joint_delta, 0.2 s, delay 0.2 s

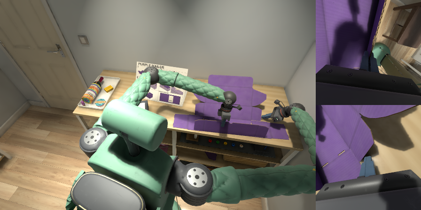R joints 87 67 -102 76 -46 66 -84, 834 -567 844, 13 63 -76, 98 -20 -1, 0. L joints 93 0 -99 89 -73 78 10, 620 -307 898, -23 -6 -97, -94 -23 24, 3. Torso joints 609. Base. Camera -185 -260 1902, 60 32 -74, 40 -91 -7

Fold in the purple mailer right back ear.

R516533504577474484549501 L562472454569389476609497 B500500500
